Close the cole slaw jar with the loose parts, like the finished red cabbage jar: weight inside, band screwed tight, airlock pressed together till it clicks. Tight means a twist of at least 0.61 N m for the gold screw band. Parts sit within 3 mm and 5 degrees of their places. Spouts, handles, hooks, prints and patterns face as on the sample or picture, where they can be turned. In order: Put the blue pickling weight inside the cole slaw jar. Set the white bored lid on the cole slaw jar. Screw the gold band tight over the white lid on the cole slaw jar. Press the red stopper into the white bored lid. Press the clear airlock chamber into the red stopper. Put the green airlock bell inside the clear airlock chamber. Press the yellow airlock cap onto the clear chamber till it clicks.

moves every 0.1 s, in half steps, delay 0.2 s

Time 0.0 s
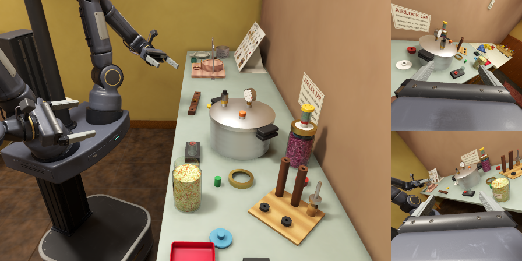C531 R422601434574517565555540427110e351534441 L471607560568525431438470428110e395532565

hold
B503496497
B511485490
B520472482
R501502491 B527462476
B529460474
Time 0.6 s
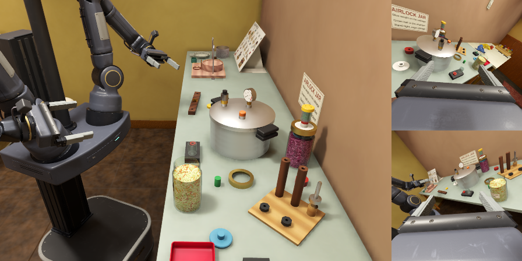C531 R421601429575517564554540426110e351534439 L472607555567525430436470429110e396532562

B527464476
B520473482
B509487491
hold
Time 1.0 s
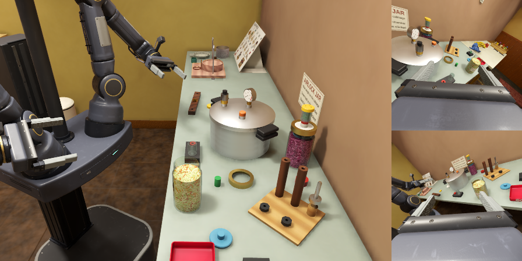C531 R420601404579517558548541423110e350534421 L480607526561526425431471433110e404532541

hold
hold
hold
hold
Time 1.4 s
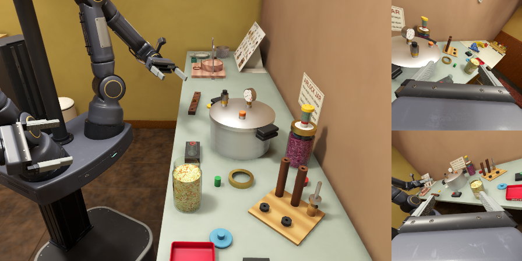C531 R419601403580517558548540422110e349534418 L480607524561525425431470434110e406532537

hold
hold
R523514499496502502460
R548532495492504504460
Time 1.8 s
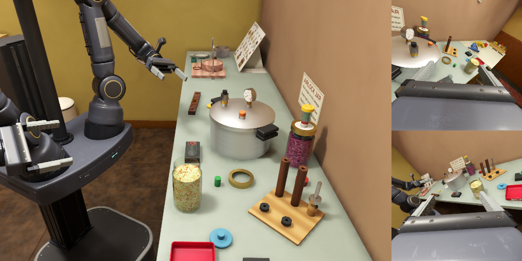C531 R419601403580517558548540422110e349534418 L480607524561525425431470434110e405532537

R571546494490506507460
R582550492486508509500
R589552493485508511460
R596556490483508510460
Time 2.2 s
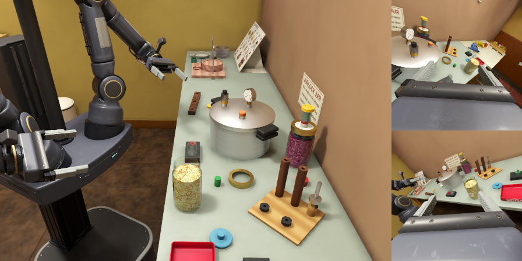C531 R430608402581523554544538419096e351535412 L480607524561525425431470434110e405532537

R596556490483508510500
R597556489483510510500
R593554491485510511500
R593554491485508511500
